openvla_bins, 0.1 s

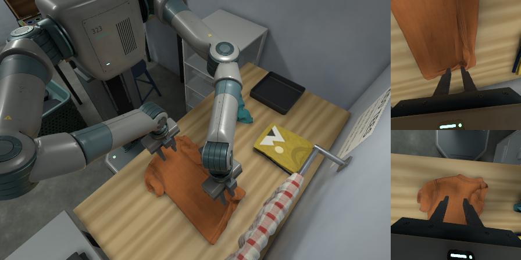R -107 91 844, 7 51 86, 72 -62 30, 46. L 111 236 742, 21 64 74, 72 -61 33, 31. Base. Camera 1608, 0 -57 -82

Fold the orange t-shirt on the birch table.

128 128 128 128 128 128 91 128 128 128 128 128 128 62 128 128 128
